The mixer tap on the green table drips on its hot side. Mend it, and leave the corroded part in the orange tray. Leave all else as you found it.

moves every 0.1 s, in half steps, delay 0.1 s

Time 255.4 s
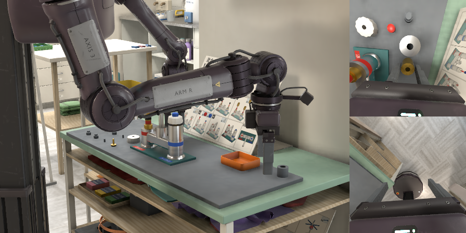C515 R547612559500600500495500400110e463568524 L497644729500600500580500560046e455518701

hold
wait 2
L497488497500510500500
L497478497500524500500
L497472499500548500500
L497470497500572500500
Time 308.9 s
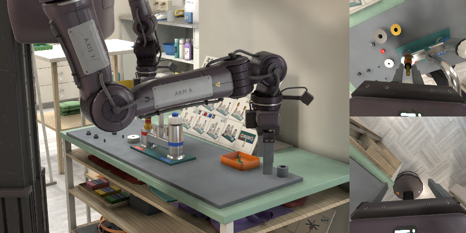C515 R547612559500600500495500400110e463568524 L475623712500600500529500404022e456480702

L499498498499382498500
L499498498502382499500
L497498499500384500500
L497496499500382500500
L499496498500382500500
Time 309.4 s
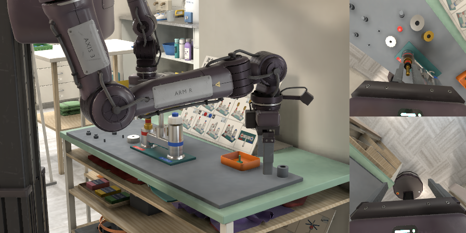C515 R547612559500600500495500400110e463568524 L475623712500600500599500484022e453480702

L498498496500382500500
L497498497500382500500
L497498499502382499500
L497498499500384500500
L497498499500382500500
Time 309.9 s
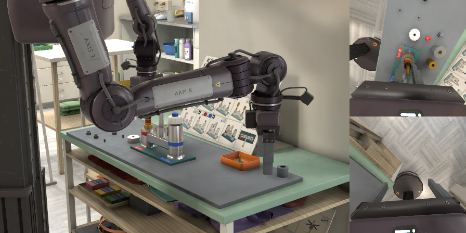C515 R547612559500600500495500400110e463568524 L475622712500600500557500582022e450481702

L497498499500382500500
L497498497500384500500
L499498498500384500500
L499498498500382500500
L497498497500382500500
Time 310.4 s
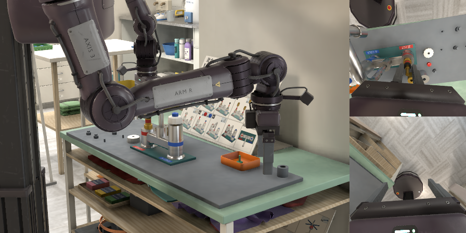C515 R547612559500600500495500400110e463568524 L475622712500600500451500587022e448482703

L497498497500386500478
L497498497500422500500
L499498498502470499500
hold
hold
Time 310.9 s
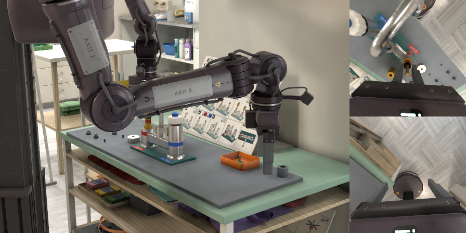C515 R547612559500600500495500400110e463568524 L475622712499600500403499526020e447482703

hold
hold
L497498499500500500500
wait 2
L497498499500550500500
L497498499500600500500
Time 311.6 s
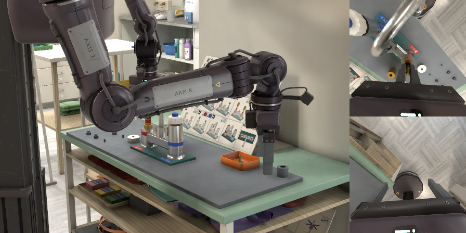C515 R547612559500600500495500400110e463568524 L475622712500600500405500531011e447482703

L497498499500616500500
L497498499500616500500
L497498499500616500500
L497498499500618500500
L497498499500618500500
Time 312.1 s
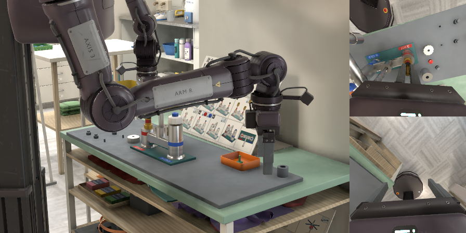C515 R547612559500600500495500400110e463568524 L475622712500600500484500599011e449481703

L497498499501618502500
L497498499501618502500
L497498499500618500500
L497498499500618500500
L497498499500618500500
